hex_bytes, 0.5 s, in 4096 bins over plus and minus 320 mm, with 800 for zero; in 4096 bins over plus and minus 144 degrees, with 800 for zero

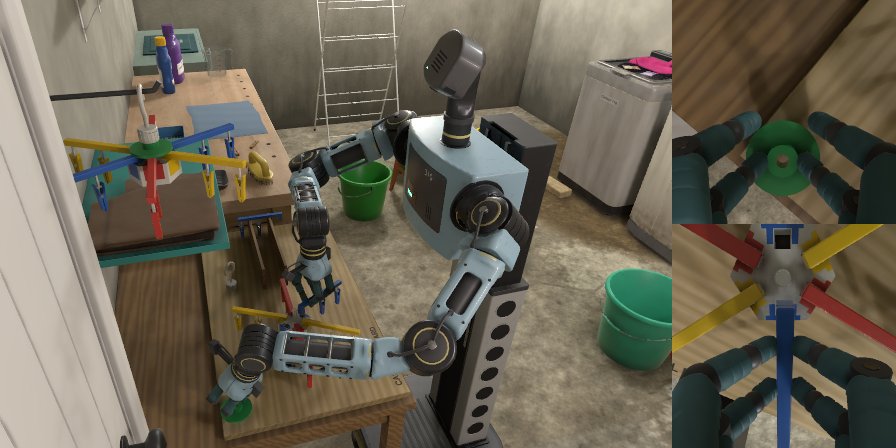R -43 835 958, 0 100 1, -73 -1 69, 6, tips 19 -10 130, 19 12 130, -19 11 131, -19 -11 131. L -207 892 704, -34 91 23, 57 0 82, 33, tips 19 25 131, 19 -24 131, -19 -20 133, -19 18 133. Base. Camera 1750, 1 54 84, 100 -1 0

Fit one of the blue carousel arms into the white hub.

7FE7FD81F800800800FFF800800800800800800800800800800800800800800800800800800B49800800800800800800800800800800800800800800800
